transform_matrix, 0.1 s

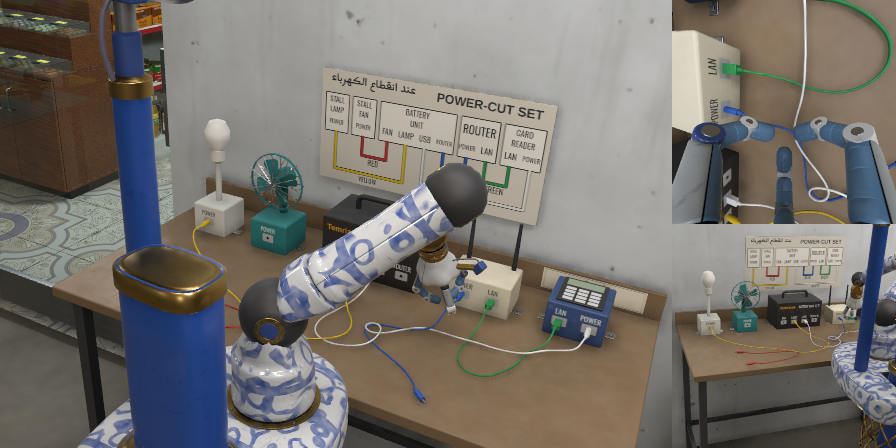R 543 -110 85, 36 -14 -92, -86 33 -39, 23, tips 0 -20 133, 17 10 133, -17 10 133. Base. Camera -720 -561 894, 78 45 -43, 52 -85 4
matrix: -0.357 -0.862 0.359 0.543 -0.934 0.327 -0.144 -0.110 0.007 -0.386 -0.922 0.085; gripper: 0.023; thumb: 0.000 -0.020 0.133; index: 0.017 0.010 0.133; middle: -0.017 0.010 0.133
base: 0.000 0.000 0.000

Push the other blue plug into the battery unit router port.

matrix: -0.608 -0.734 0.303 0.516 -0.794 0.559 -0.240 -0.113 0.007 -0.386 -0.922 0.086; index: 0.016 0.010 0.133
